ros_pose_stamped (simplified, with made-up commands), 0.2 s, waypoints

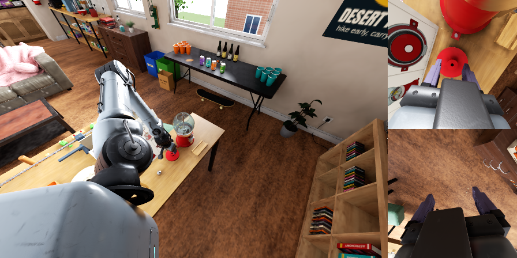R 601 -233 128, 0 0 -100, 0 -100 0, 94. L 105 574 64, 14 19 -97, 80 -60 0, 52. Base. Head 80 50. Camera 173 76 866, 11 63 -77, 98 -18 0
right_pose: {position: {x: 0.6015, y: -0.2330, z: 0.1284}, orientation: {x: 1.000, y: 0.000, z: 0.000, w: 0.000}}
right_gripper: {position: 0.0940}
left_pose: {position: {x: 0.1049, y: 0.5738, z: 0.0639}, orientation: {x: -0.888, y: -0.445, z: -0.104, w: 0.053}}
left_gripper: {position: 0.0522}
base: {forward: 0.0000, left: 0.0000, turn_left: 0.000}
head: {pan: 1.395, tilt: 0.877}

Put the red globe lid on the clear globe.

left_pose: {position: {x: 0.1047, y: 0.5740, z: 0.0542}, orientation: {x: -0.888, y: -0.445, z: -0.102, w: 0.051}}
